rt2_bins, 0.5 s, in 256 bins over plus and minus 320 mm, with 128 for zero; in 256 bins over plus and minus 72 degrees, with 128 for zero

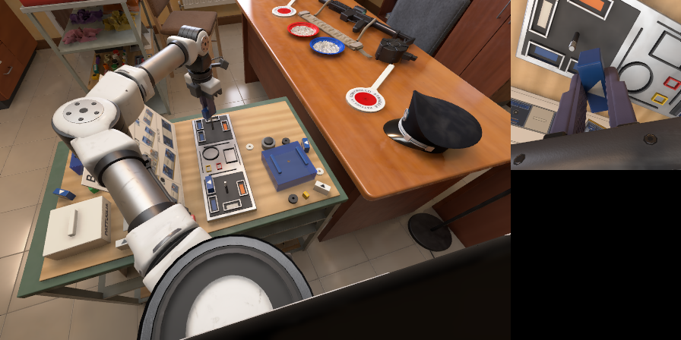R 863 -18 162, -1 0 -100, -78 -62 1, 19. Base. Camera 239 -18 669, 54 -15 -83, -26 -97 0

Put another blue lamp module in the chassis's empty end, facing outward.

0 149 144 105 128 127 202 255 128 128 128
